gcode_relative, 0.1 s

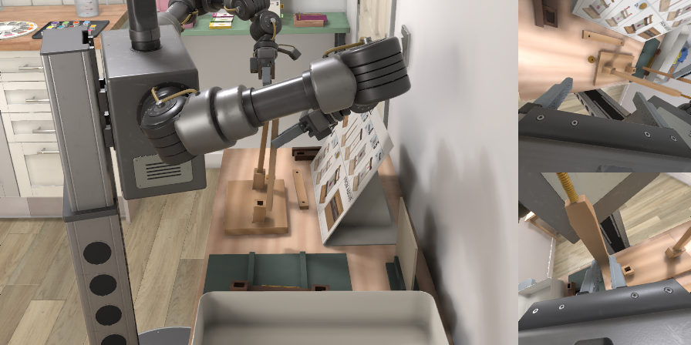R 308 -116 240, -82 20 -54, 37 90 -22, 18. L 375 232 206, -17 -62 -77, -20 -74 64, 110. Base. Camera -36 -1347 840, 21 86 -47, 97 -25 -3

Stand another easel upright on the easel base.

T1 G91 G1 X-1.3 Y7.3 Z-0.4 A3.2 B-0.3 C2.0 S0.0
